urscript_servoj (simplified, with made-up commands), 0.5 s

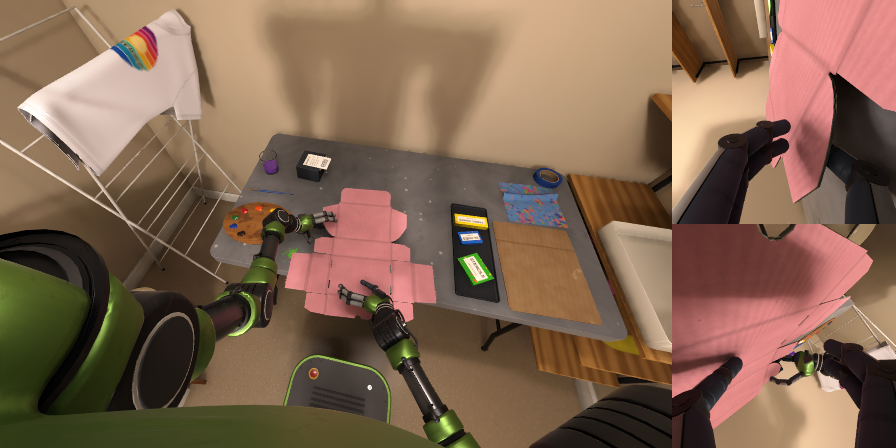R joints -34 -23 102 -31 -35 -42, 410 21 803, 50 75 -44, -57 66 48, 88, tips 0 -55 145, 12 51 146, -12 51 146. L joints 12 17 58 43 -58 -94, 662 148 825, 52 -84 -15, 10 24 -97, 15, tips 0 30 145, 12 -2 146, -12 -1 146. Torso joints 656. Base. Camera 100 16 1650, 54 11 -83, 21 -98 0
right: servoj([-0.5962, -0.4043, 1.7781, -0.5451, -0.6148, -0.7295])
right: rq_move(76)
right: set_thumb([0.000, -0.055, 0.145])
right: set_index([0.012, 0.051, 0.146])
right: set_middle([-0.012, 0.051, 0.146])
left: servoj([0.2089, 0.3014, 1.0115, 0.7437, -1.0163, -1.6447])
left: rq_move(225)
left: set_thumb([0.000, 0.030, 0.145])
left: set_index([0.012, -0.002, 0.146])
left: set_middle([-0.012, -0.001, 0.146])
set_torso([0.656])
set_base([0.000, 0.000, 0.0000])

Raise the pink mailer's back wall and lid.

right: servoj([-0.4272, -0.3383, 1.7674, -0.1478, -0.6027, -1.2267])
right: rq_move(53)
right: set_thumb([0.000, -0.065, 0.143])
left: servoj([0.1889, 0.2669, 1.1150, 0.6944, -1.0279, -1.5362])
left: rq_move(84)
left: set_thumb([0.000, 0.053, 0.145])
left: set_index([0.012, -0.048, 0.146])
left: set_middle([-0.012, -0.047, 0.147])
set_base([0.000, 0.000, 0.0003])
